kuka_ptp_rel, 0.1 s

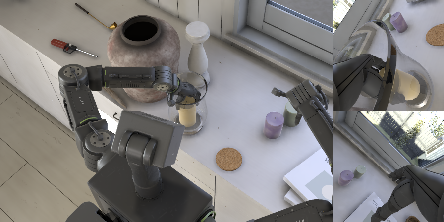R joints 123 42 -107 103 82 -71 63, 560 -152 1172, 0 0 -100, 100 0 0, 81, tips 13 -10 103, 18 89 104, 3 90 105, -11 90 102, -24 88 86. L joints 78 69 -92 114 67 -51 21, 494 259 939, -5 9 -99, -86 50 9, 60, tips 13 -6 105, 18 -78 106, 3 -79 106, -11 -75 102, -23 -76 91. Torso joints 750. Camera -208 -370 2200, 40 43 -81, 65 -76 -8

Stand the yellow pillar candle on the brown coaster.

R: PTP_REL {A1 -0.01, A2 0.09, A3 -0.03, A4 0.19, A5 -0.10, A6 0.03, A7 0.12}
L: PTP_REL {A1 1.98, A2 0.31, A3 -0.21, A4 0.61, A5 1.41, A6 -1.22, A7 -0.19}
L: GRIP(43.9)
L: SET_index({index_x 0.5, index_y 1.6, index_z -0.5})
L: SET_middle({middle_x 0.2, middle_y 2.2, middle_z -0.9})
L: SET_ring({ring_x 0.2, ring_y 1.1, ring_z 0.0})
L: SET_little({little_x -0.1, little_y 1.3, little_z -0.1})
